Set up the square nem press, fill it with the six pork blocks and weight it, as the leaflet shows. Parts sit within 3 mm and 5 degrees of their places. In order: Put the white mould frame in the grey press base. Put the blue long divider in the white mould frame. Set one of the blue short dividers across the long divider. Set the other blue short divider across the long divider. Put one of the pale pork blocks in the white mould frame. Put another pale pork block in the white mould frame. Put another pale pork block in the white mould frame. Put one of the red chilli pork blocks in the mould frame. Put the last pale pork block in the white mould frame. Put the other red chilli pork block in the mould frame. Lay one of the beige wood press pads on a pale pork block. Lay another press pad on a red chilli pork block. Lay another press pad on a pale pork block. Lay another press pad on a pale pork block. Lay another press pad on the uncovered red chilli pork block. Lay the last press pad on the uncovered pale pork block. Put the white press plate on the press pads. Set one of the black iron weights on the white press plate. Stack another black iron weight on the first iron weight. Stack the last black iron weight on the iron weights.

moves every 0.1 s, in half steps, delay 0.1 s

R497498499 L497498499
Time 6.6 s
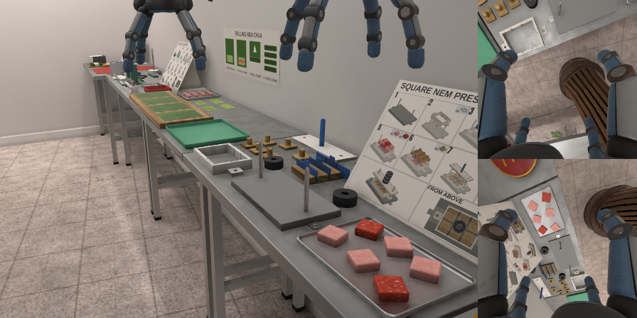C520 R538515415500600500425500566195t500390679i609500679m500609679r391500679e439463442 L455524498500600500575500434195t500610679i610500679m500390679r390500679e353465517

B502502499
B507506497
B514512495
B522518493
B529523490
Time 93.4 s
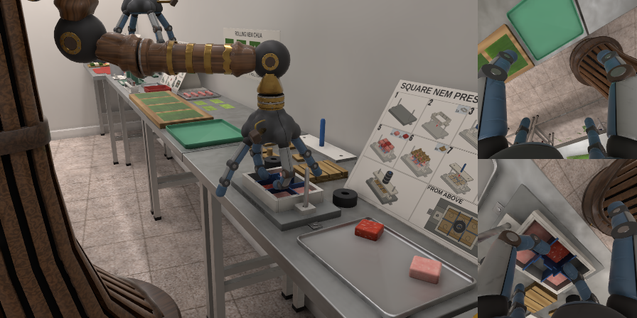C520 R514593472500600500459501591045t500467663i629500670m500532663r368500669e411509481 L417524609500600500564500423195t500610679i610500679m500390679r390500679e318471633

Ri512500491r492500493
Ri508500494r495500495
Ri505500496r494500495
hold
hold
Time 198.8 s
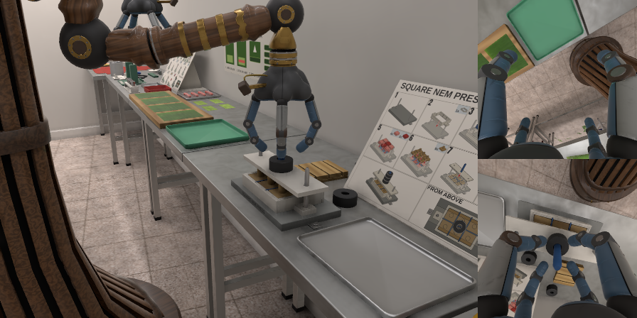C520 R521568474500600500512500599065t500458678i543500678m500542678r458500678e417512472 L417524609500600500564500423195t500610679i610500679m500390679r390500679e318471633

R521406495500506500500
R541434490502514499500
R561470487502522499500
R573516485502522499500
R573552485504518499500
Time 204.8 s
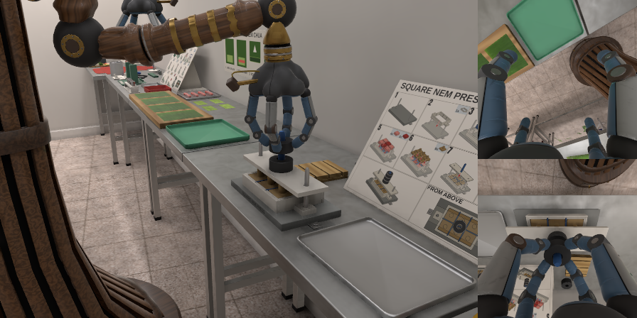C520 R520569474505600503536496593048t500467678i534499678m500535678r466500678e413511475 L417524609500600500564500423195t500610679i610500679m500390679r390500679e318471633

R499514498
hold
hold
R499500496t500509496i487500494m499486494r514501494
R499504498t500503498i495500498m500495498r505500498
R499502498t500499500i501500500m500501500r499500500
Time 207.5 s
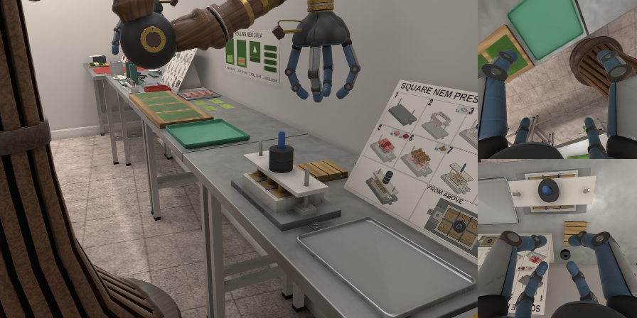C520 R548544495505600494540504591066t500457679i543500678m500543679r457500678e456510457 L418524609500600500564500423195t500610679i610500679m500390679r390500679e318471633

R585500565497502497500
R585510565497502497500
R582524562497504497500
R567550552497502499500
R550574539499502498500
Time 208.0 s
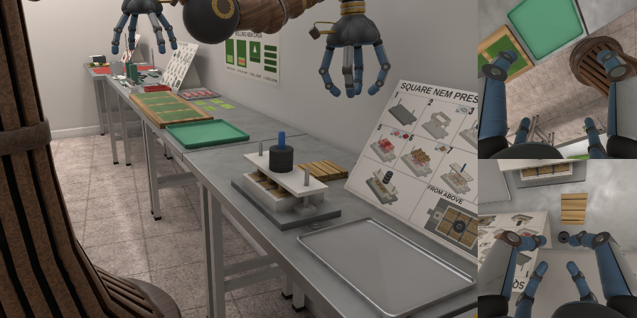C520 R572547512506599488543509590066t500457679i543500678m500543679r457500678e486498459 L418524609500600500564500423195t500610679i610500679m500390679r390500679e318471633

R529592522
R512602509501500496500
R503608501e502498512
R499604498501500497500
R506588492
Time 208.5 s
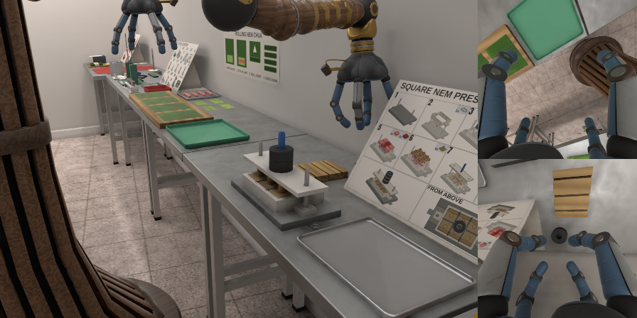C520 R580572518505599485544511589066t500457679i543500678m500543679r457500678e492494466 L417524609500600500564500423195t500610679i610500679m500390679r390500679e318471633

R511570490
R513552489
R509538490
R504520492
R501506496
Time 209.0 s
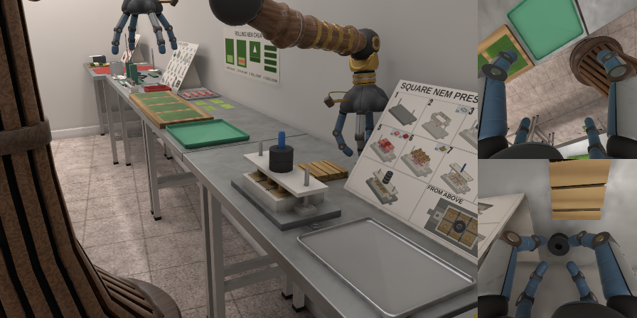C520 R583590516506599485544511589066t500457679i543500678m500543679r457500678e495491470 L418524609500600500564500423195t500610679i610500679m500390679r390500679e318471633

hold
hold
R497514499
R497530499
R499534498
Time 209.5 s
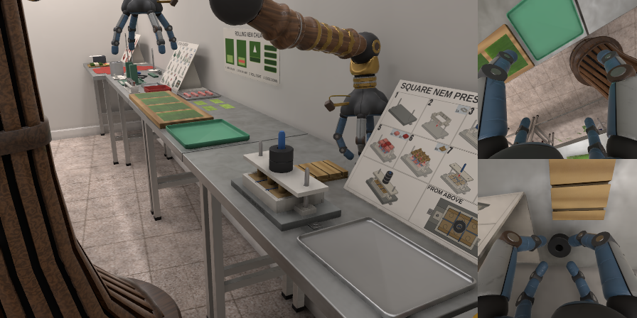C520 R583593515506599486544510589066t500457679i543500678m500543679r457500678e496491470 L418524609500600500564500423195t500610679i610500679m500390679r390500679e318471633

R499530496499500498500t500502500i498500500m500497499r502500500
R497518497t500508500i493500500m500491499r507500500
R497508499t500511501i489500501m500488500r511500501
Rt500511500i489500500m500489500r511500500
Rt500500499i499500500m500499500r501500500
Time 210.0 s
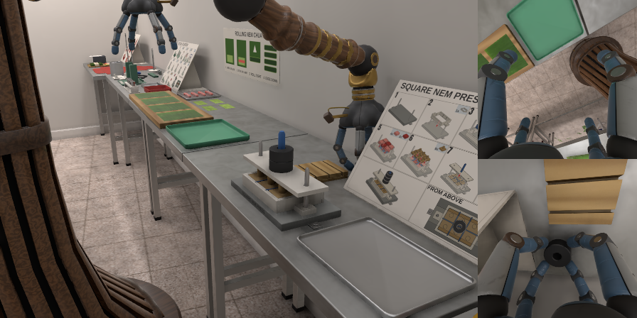C520 R583600515507599485544510589053t500464679i538500679m500536679r462500679e497489473 L418524609500600500564500423195t500610679i610500679m500390679r390500679e318471633

Rt500505496i492500495m500492495r506500496
Rt500511493i484500491m500483491r514500492
Rt500515493i479500490m501479489r519500490
Ri481500491
Rm501480491r517500492
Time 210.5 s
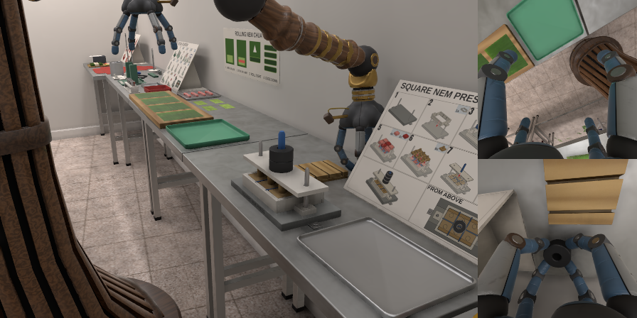C520 R583600515507599485544510589050t500465678i535500678m499534678r466500678e497489473 L418524609500600500564500423195t500610679i610500679m500390679r390500679e318471633

hold
R497494499
hold
R497494499
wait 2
R496472499
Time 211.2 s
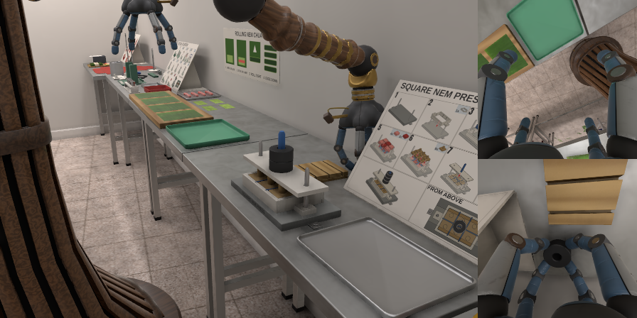C520 R583600515507599485544510589049t500465678i535500678m499534678r466500677e497489473 L418524609500600500564500423195t500610679i610500679m500390679r390500679e318471633

R492452501
R486442507
R479438512
R486418509
R494400502
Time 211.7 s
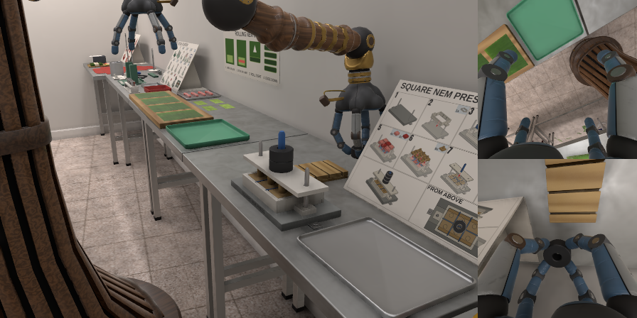C520 R580586517507599486544510589049t500465678i535500678m499534678r466500677e492494468 L418524609500600500564500423195t500610679i610500679m500390679r390500679e318471633

R500390500e511494483
R497388497499498503500
R485390488
R471398478
R448420461500498500500
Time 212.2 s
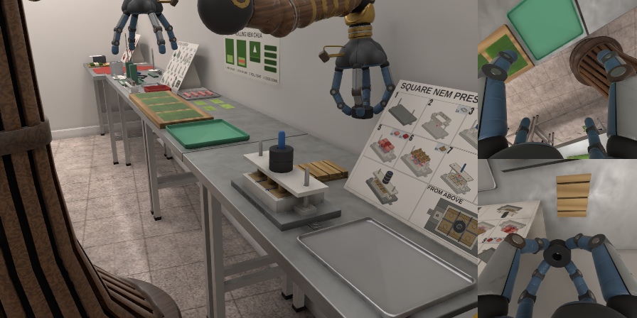C520 R577558516507599486544510590049t500465678i535500678m499534678r466500677e490495463 L418524609500600500564500423195t500610679i610500679m500390679r390500679e318471633

R428446447498496501500
R416474437499496503500
R413492433
R411504434499498503500
R411506434496496501500
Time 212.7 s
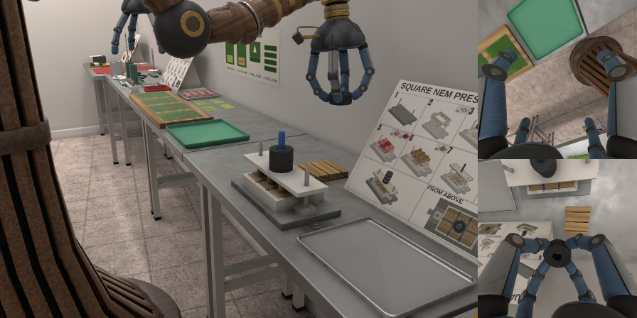C520 R557548501508599487541508591049t500465678i535500678m499534678r466500677e470506457 L418524609500600500564500423195t500610679i610500679m500390679r390500679e318471633

R411506434
R409506435498498501500
R408506433499496503500
R411506434
R418506438496498501500e394496555
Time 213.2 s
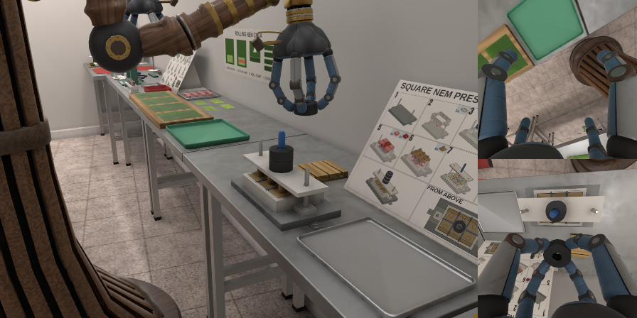C520 R533550484508599488538508592049t500465678i535500678m499534678r466500677e435513465 L417524609500600500564500423195t500610679i610500679m500390679r390500679e318471633

R428508447496498501500
R454518466i481499491m502480491r516500493
R479528484
R495522493
hold
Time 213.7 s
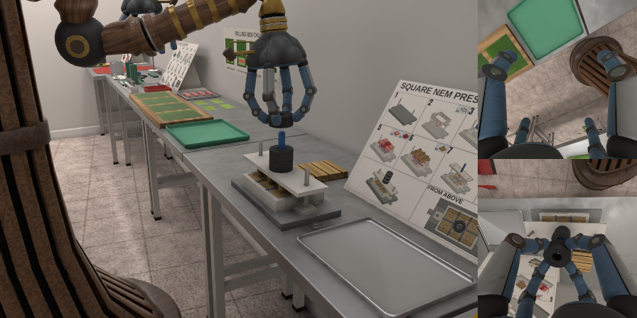C520 R520554475508599487537509592049t500465678i535500678m500534678r466500677e414511475 L417524609500600500564500423195t500610679i610500679m500390679r390500679e318471633

hold
hold
hold
hold
R499500498
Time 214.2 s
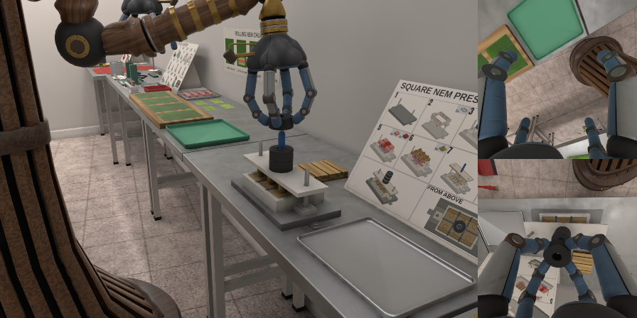C520 R520555475508599486537510592049t500465678i535500678m500534678r466500677e414511475 L417524609500600500564500423195t500610679i610500679m500390679r390500679e318471633

hold
hold
R499498496
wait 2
R501508497
R501520497
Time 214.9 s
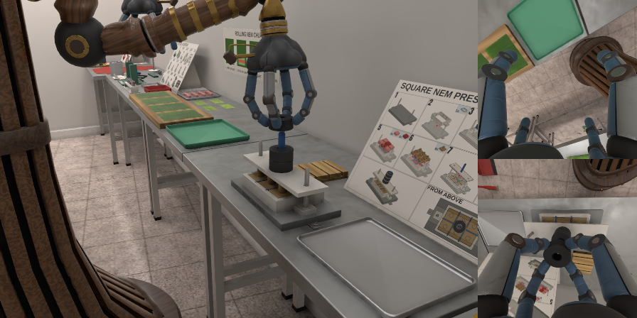C520 R520555474508599486537510592049t500465678i535500678m500534678r466500677e414511475 L417524609500600500564500423195t500610679i610500679m500390679r390500679e318471633

R501532497503498501500
R499536498
R499536498500500500500
R499530498
R499516496
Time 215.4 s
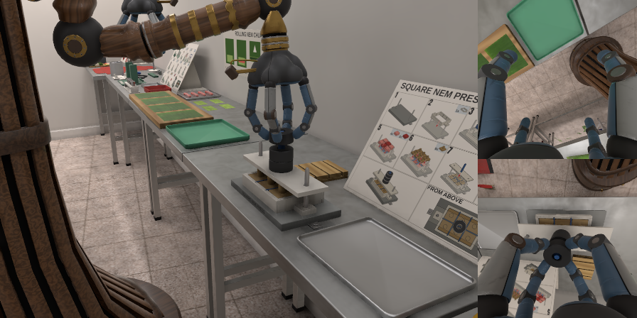C520 R520564474507599487536509593049t500465678i535500678m500534678r466500677e413511475 L418524609500600500564500423195t500610679i610500679m500390679r390500679e318471633

hold
hold
R499502498t500510495i485500493m501484493r511500495
R499504498t500504499i495500498m501495498r504500499
Rt500499500i501500500m500501500r499500500
